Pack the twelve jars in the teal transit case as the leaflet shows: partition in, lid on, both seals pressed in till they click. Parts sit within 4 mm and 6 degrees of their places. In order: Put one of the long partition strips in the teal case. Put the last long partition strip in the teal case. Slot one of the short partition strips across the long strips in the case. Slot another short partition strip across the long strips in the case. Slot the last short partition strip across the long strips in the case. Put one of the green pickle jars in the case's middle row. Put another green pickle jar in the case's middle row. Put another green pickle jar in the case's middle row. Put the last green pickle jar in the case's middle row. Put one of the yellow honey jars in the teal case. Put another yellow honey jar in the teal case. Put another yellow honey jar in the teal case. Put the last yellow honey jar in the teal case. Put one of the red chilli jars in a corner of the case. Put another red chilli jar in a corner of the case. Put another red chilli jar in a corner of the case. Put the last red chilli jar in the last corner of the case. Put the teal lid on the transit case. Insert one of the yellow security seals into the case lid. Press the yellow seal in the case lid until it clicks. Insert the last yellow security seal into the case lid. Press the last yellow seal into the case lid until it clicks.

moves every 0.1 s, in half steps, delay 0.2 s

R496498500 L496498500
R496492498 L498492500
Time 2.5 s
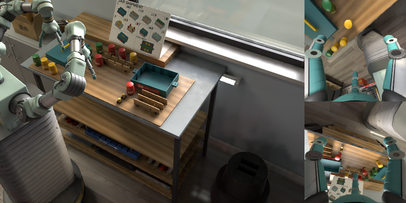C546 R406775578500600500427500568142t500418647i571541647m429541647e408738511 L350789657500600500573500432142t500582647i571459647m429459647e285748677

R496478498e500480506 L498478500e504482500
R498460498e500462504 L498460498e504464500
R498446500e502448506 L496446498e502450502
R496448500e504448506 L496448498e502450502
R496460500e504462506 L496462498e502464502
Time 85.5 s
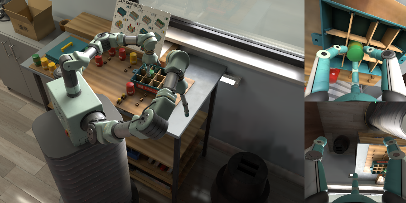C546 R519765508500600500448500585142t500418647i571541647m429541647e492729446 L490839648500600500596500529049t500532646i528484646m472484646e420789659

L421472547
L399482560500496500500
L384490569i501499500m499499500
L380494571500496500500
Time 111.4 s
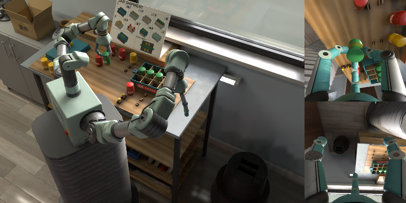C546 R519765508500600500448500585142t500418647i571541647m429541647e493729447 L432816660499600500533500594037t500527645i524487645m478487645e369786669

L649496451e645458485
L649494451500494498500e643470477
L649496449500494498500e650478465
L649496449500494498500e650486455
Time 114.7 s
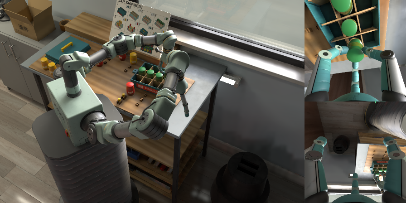C546 R519765508500600500448500585142t500418647i571541647m429541647e492729446 L516831633500600500523500597037t500527645i524487645m477487645e446783638

L496538500
L496528498
L496514498
L496506500
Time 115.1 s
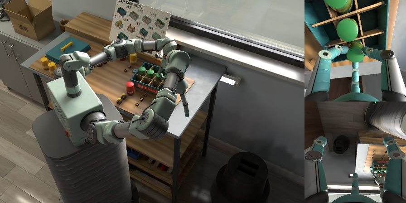C546 R519765508500600500448500585142t500418647i571541647m429541647e492729446 L516840633500600500523500597037t500527645i524487645m477487645e446789638

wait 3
Lt500486494i483511492m516511492
L496496500t500495498i494504498m506504498
Lt500501500i501500500m499500500
L496494500t500502500i502499500m498499500
L496484500t500503500i503499500m498498500
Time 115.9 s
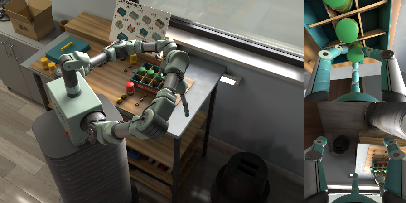C546 R519765508500600500448500585142t500418647i571541647m429541647e493729446 L516841633500600500523500597040t500529646i524486646m476487646e446790638

L494470502t500503500i503498500m497498500
L483454515500502500500t500512500i510494500m489493500
L468448532500504500500t500511501i510494501
L443454558500508500500e455478545
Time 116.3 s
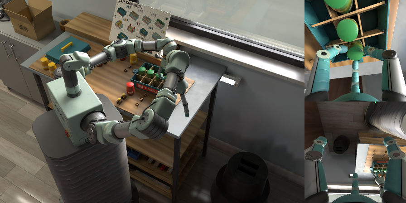C546 R519765508500600500448500585142t500418647i571541647m429541647e493729446 L516837634500600500523500597052t500535646i529483646m471484646e446787639

L425470579500510500500m496498500e435492560
L411484594500512500500t500501500
L410492598500512500500t500501500i501499500
L410496598500512500500
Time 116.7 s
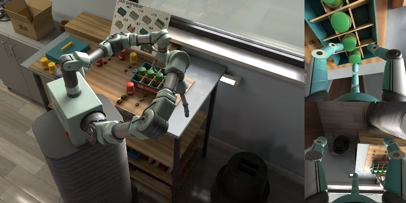C546 R519765508500600500448500585142t500418647i571541647m429541647e492729446 L505831646500600500528500596068t500542647i537479647m463479646e435784649

L410498598500512500500
L410498598500514500500
L410498598500514500500
L410498598500514502500
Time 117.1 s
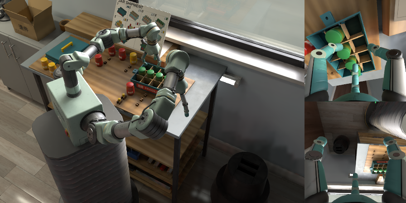C546 R519765508500600500448500585142t500418647i571541647m429541647e492729446 L490831663500600500535500594069t500543647i537479647m463479646e420784659

L410498596500512502500
L410498596500512500500
L412500596500512500500
L417508589500512500500
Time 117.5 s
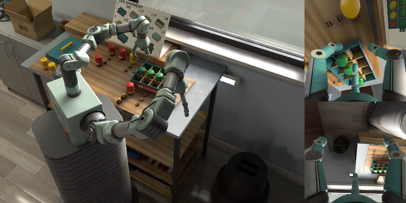C546 R519765508500600500448500585142t500418647i571541647m429541647e492729446 L475831679500600500542500591069t500543647i537479647m463479646e406782665

L428518576
L451526551502506500500
L472528528
L489520509
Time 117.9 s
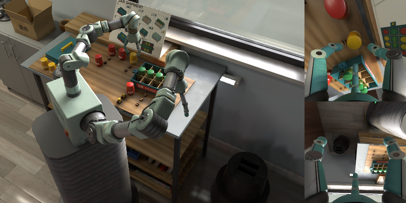C546 R519765508500600500448500585142t500418647i571541647m429541647e492729446 L462835694500600500548500588069t500543647i537479647m463479646e397783667

L496510500500500500500
hold
hold
hold
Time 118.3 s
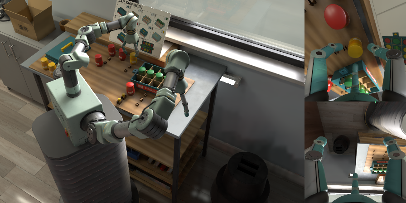C546 R519765508500600500448500585142t500418647i571541647m429541647e492729446 L461837695500600500548500588069t500543647i537479647m463479646e396785667

hold
hold
L500496496
L502496496
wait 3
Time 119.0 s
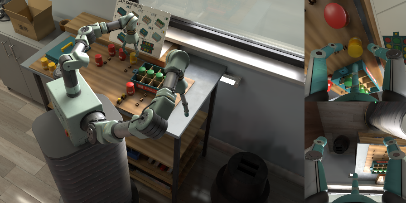C546 R519765508500600500448500585142t500418647i571541647m429541647e492729446 L461837694500600500548500588069t500543647i537479647m463479646e396785667

L498516498t500496500i496502500m503502501
L498532496t500488500i489506500m510505501
L498534496t500488500m510506500e504530500
L500520498t500488500i489506500m511506500
Lt500496499i494503498m506503498
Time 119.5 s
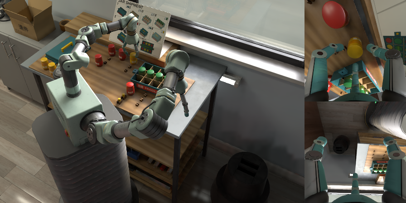C546 R519765508500600500448500585142t500418647i571541647m429541647e492729446 L461840694500600500548500588055t500535647i531482647m468482647e396787667

Lt500486495i483510493m517510493
Lt500480491i476515487m524514487
L498494496i476515487
L498482496
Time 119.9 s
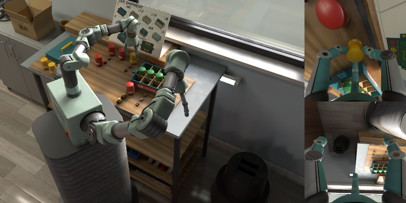C546 R519765508500600500448500585142t500418647i571541647m429541647e492730447 L461842694500600500548500588038t500527646i524486646m477487645e396789667

L500466496i477514488m522512489
L509440487
L524422472t500482493m521511490
L547414451
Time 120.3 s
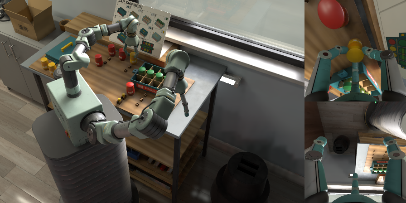C546 R519765508500600500448500585142t500418647i571541647m429541647e492730447 L462839694500600500548500588037t500527646i524486646m477487645e396786667

L566422432
L581438419t500483493i478514489
L587452413
L591464408500498500500t500484494i480513490m519511491
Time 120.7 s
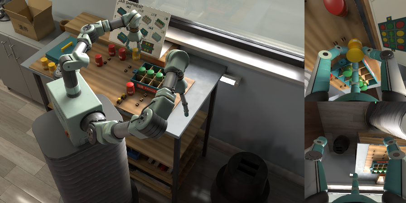C546 R519765508500600500448500585142t500418647i571541647m429541647e492729447 L470826686500600500548500588037t500526646i524486646m477487645e405779665

L591470408
L587476413m519510491
L579478419
L560484438t500485494i481513491m518510492
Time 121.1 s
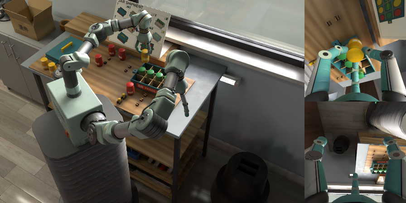C546 R519765508500600500448500585142t500418647i571541647m429541647e492729447 L486821671500600500547500588038t500527646i524486646m477487645e419775658

L539486456500500498500
L519492479
hold
L498496498
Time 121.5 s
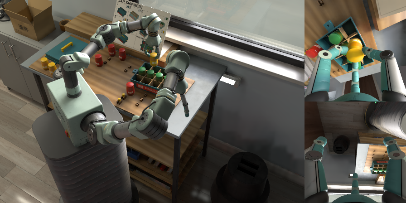C546 R519765508500600500448500585142t500418647i571541647m429541647e492730447 L497818661500600500547500588038t500527646i524486646m477487645e428774653

Li482512491m517509492
hold
hold
hold
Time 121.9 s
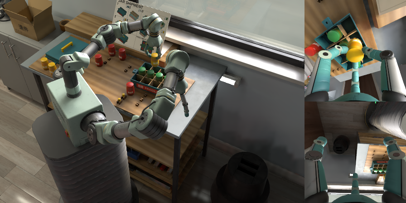C546 R519765508500600500448500585142t500418647i571541647m429541647e492730446 L497818660500600500547500588038t500527646i524486646m477487645e428774653

hold
hold
L494496500
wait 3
L498508498
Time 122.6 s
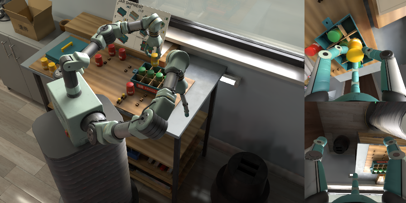C546 R519765508500600500448500585142t500418647i571541647m429541647e492730447 L497818661500600500547500588038t500527646i524486646m477487645e428774653

L498522500500500502500
L498542500
L498558500
L498570498e500556506
Re510502503 L496574498e502560506
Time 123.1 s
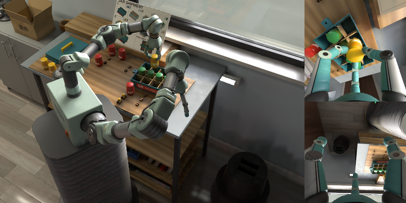C546 R519765508500600500448500585142t500418647i571541647m429541647e492730447 L497823661499600500547500588038t500527646i524486646m477487645e428777653

L496564500
L496554500
L498538500
L498526498
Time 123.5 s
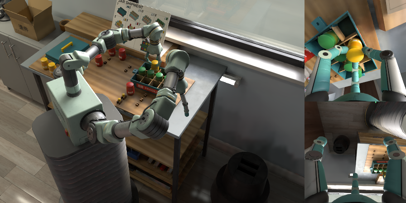C546 R519765508500600500448500585142t500418647i571541647m429541647e493730446 L497836661499600500547500588038t500527646i524486646m477487645e427786655

L496516498
L496506498
hold
hold
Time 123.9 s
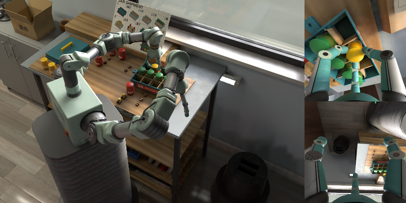C546 R519765508500600500448500585142t500418647i571541647m429541647e493730446 L497841661499600500547500588038t500527646i524486646m477487645e427789655

Lt500493498i491507497m509505497
Lt500501500i499500500m501500500
Lt500501500i501499500m499499500
L498494500t500502500i502499500m498499500
L498484500t500503500i503499500m497498500
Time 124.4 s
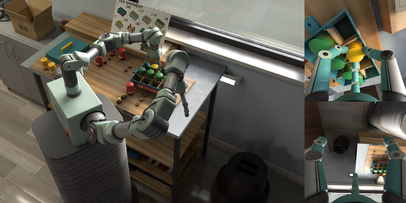C546 R519765508500600500448500585142t500418647i571541647m429541647e493730446 L497841661499600500547500588041t500528646i526485647m476486646e427789655

L492470500t500508500i507496500m493496500
L470456502t500513500i510494500m489494500
L442452507
L407458512m494497500
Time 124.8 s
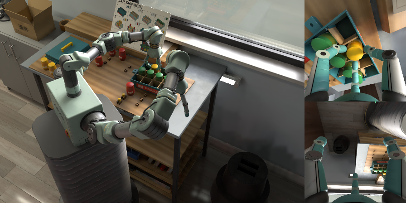C546 R519765508500600500448500585142t500418647i571541647m429541647e493730446 L496837661499600500547500588057t500537646i532481647m469482646e426787655

L381470515
L365480518
L361488518
L359494517
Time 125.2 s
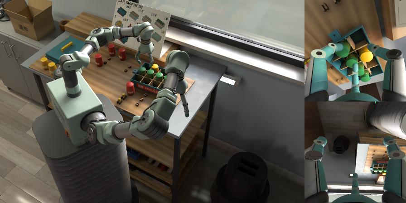C546 R519765508500600500448500585142t500418647i571541647m429541647e493730446 L478831663500600501547499588069t500543646i537479647m464479646e409784664

L361498514
L360498512
L360498510
L360498510
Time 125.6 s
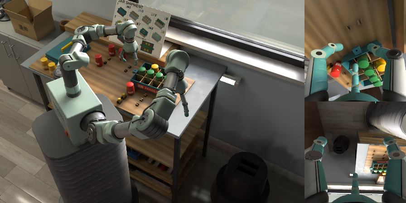C546 R519765508500600500448500585142t500418647i571541647m429541647e493730446 L455831666500600501547499588069t500543646i537479647m464479646e385785669

L360498510
L360498510
L360496508
L360496508
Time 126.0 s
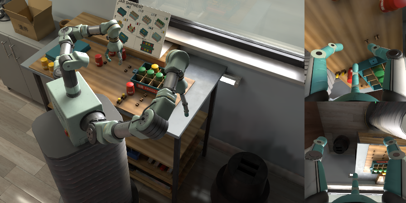C546 R519765508500600500448500585142t500418647i571541647m429541647e493730446 L431831668500600500547500588069t500543646i537479647m464479646e361786668

L360496506
L362498504
L362498504
L362498504
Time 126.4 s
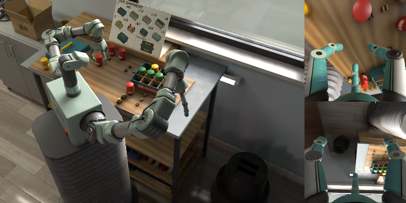C546 R519765508500600500448500585142t500418647i571541647m429541647e493730447 L404831670500600500547500588069t500543646i537479647m464479646e338786661

L360498502
L360500502
L362504500
L370510500e413500413
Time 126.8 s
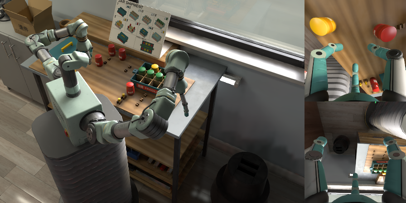C546 R519765508500600500448500585142t500418647i571541647m429541647e493730447 L383831670500600500547500588069t500543646i537479647m464479646e318786647

L384518499
L418524499500500500500
L452528497
L482520497
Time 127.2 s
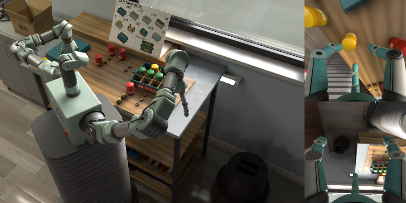C546 R519765508500600500448500585142t500418647i571541647m429541647e493730447 L362834671500600500547500588069t500543646i537479647m464479646e304786633

hold
hold
hold
hold
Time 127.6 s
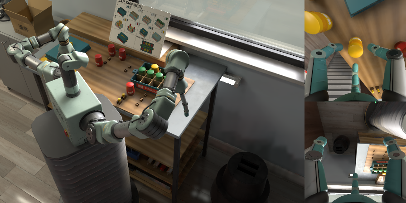C546 R519765508500600500448500585142t500418647i571541647m429541647e493730447 L360837671500600500547500588069t500543646i537479647m464479646e303787631

hold
hold
L500496498
L502496498
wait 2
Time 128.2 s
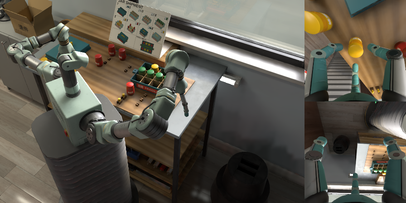C546 R519765508500600500448500585142t500418647i571541647m429541647e493730447 L360837671500600500547500588069t500543646i537479647m464479646e303787631

hold
L500516498t500496500i496502500m503502500
L500532498t500488500i490506500m510506500
L500534498t500488500i490506500
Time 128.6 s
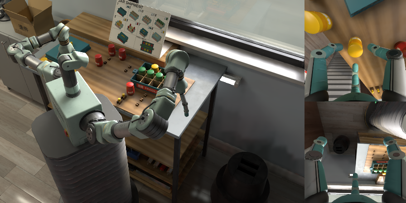C546 R519765508500600500448500585142t500418647i571541647m429541647e493730447 L360837671500600500547500588067t500542646i536479647m464479646e303787631

Lt500488500i490506500m510505500
L498506498t500497499i495503498m504502499
Lt500487496i483510493m516509494
Lt500479491i474515486m526515487
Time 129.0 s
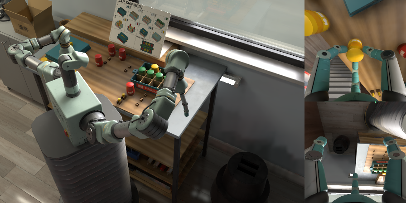C546 R519765508500600500448500585142t500418647i571541647m429541647e493730447 L360842671500600500547500588041t500528646i525486646m475486646e303788631

L500494498t500476489i470517483m529517483
L500482498i472516484m528516485
L502466498t500479490i473515485m526515486
L512438497t500480491i475515486m525514487e513484515
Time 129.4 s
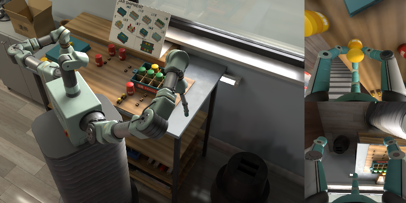C546 R519765508500600500448500585142t500418647i571541647m429541647e493730447 L360842671500600500547500588037t500526646i523486645m477487645e303788631

L530412498500502500500i476515487m524514487e524478531
L560406500500508500500t500481492e545476555
L588414501500514500500i477514488m523513488e569476576
L612436499500518500500t500482492e586490589
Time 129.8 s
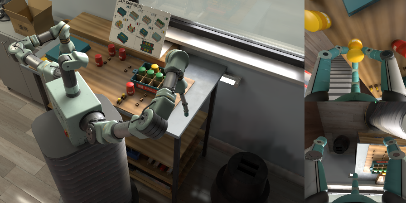C546 R519765508500600500448500585142t500418647i571541647m429541647e493730447 L365830671500600500548500587037t500526645i523486645m477487645e306785635

L626456496500518500500
L632472492500518500500
L632482488500520500500
L631488484500520500500
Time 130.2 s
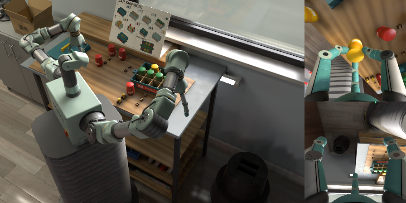C546 R519765508500600500448500585142t500418647i571541647m429541647e493730447 L385821671500600500557500582037t500526645i523487645m477487645e322783650

L631492478500520500500
L633494474500520498500
L630494470500520498500
Re502500504 L630494466500520498500e633500538
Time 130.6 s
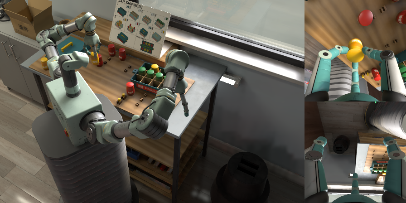C546 R519765508500600500448500585142t500418647i571541647m429541647e493730447 L408820669499600500567501574037t500526645i523487645m477487645e343786663

L628492460500520500500e632484528
L628492456500520500500e629476520
L625492450502520500500e629476512
L623492446502518498500e628482504
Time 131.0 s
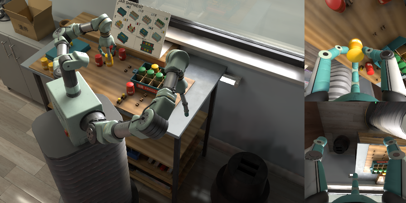C546 R519765508500600500448500585142t500418647i571541647m429541647e493730447 L431820663499600499575501566037t500526645i523487645m477487645e365785669

L621492443500518498500
L619492439500518498500
L618494437500520498500
L616494433500520498500
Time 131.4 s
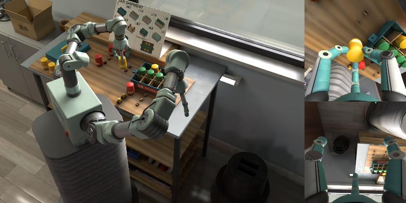C546 R519765508500600500448500585142t500418647i571541647m429541647e493730447 L452819654499600500582501557037t500526645i523487645m477487645e387782669

L612494429500520500500
L604494428500518500500
L594494430500516498500
L573494446500512498500
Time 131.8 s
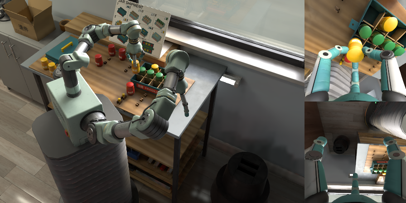C546 R519765508500600500448500585142t500418647i571541647m429541647e493730446 L472819642499600500588501547037t500526645i523487645m477487645e409780664

L548494461500508498500
L523496481
L508496492
hold
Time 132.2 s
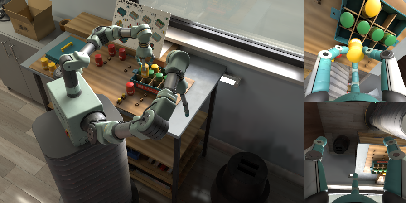C546 R519765508500600500448500585142t500418647i571541647m429541647e493730446 L483818634499600500591501542037t500526645i523487645m477487645e420779659

hold
hold
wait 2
L496496500
L494498500
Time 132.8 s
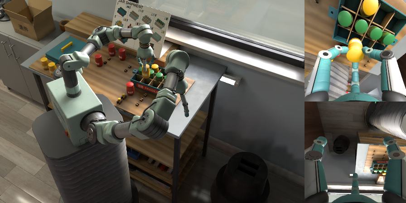C546 R519765508500600500448500585142t500418647i571541647m429541647e493730446 L483818634500600500591500542037t500526645i523487645m477487645e420779658

L494498500500502500500
hold
L498496500
hold
hold
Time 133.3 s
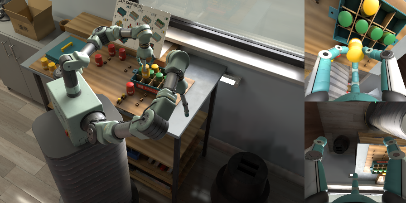C546 R519765508500600500448500585142t500418647i571541647m429541647e493730446 L483818634500600500591500541037t500526645i523487645m477487645e420779659

L496506498502500500500
L494520498
L494542498
L496558500e498554504
L498570500
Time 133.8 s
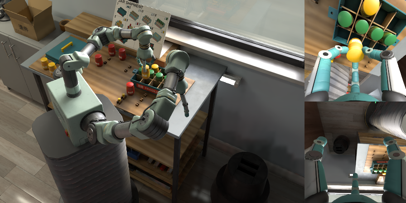C546 R519765508500600500448500585142t500418647i571541647m429541647e493730446 L483822634500600500591500541037t500526645i523487645m477487645e419781659

L498574500
L498564498
L496552498m522514488
L496538498i478513488
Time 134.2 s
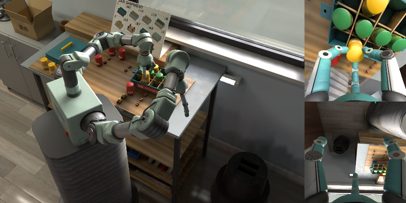C546 R519765508500600500448500585142t500418647i571541647m429541647e493730446 L483836634500600500591500541037t500526645i523487645m477487645e419791659

L496528500
L498516500
L498506500
hold
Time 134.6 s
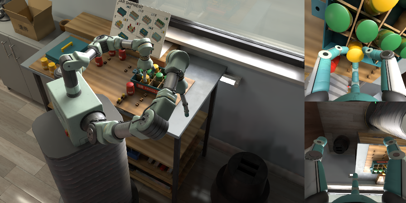C546 R519765508500600500448500585142t500418647i571541647m429541647e493730446 L482840634500600500591500541037t500526645i523486645m477487645e418795659

hold
Lt500486495i483511492m518510492
Lt500495498i494504498m506504498
L498496498t500501500i501500500m499500500
L498494498t500502500i501499500m498499500
L498484498t500503500i502498500m497499500
